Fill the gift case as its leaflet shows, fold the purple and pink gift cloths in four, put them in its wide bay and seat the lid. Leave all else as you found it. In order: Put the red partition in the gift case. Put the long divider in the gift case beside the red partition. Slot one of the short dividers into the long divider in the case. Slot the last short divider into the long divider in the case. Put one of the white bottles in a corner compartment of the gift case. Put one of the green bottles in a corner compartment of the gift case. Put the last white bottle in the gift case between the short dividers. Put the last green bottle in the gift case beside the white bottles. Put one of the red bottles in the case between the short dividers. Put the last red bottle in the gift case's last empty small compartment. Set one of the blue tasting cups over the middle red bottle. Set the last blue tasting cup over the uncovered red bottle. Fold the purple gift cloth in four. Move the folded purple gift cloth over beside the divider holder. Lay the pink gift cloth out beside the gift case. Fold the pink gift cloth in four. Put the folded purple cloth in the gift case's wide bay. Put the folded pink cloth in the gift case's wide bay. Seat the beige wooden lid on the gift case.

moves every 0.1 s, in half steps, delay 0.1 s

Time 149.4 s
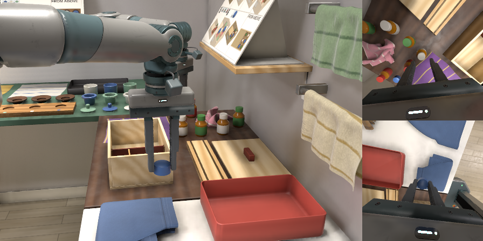C521 R491597427500600500402500481036e429517369 L498610565499600500446500416049e429541615

hold
hold
L498500501
hold
hold
L498502501500500500497
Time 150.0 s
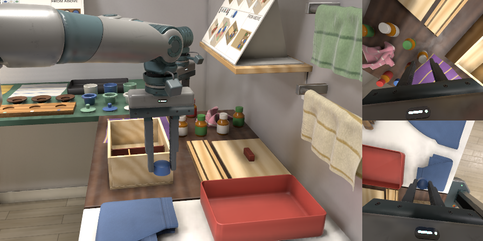C521 R491597426500600500402500481036e429517369 L500613565500600500445501417049e430543615

L498506501500500500496
L497514499
L499520498498502501495
L499526498
L499526498498502501493
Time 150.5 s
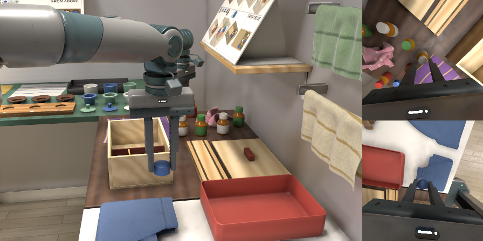C521 R491597426500600500402500481036e429517369 L500615565500600500445500417040e430544614

L497522499500500500500
L498516501500500500493
hold
L497506502500500500493
hold
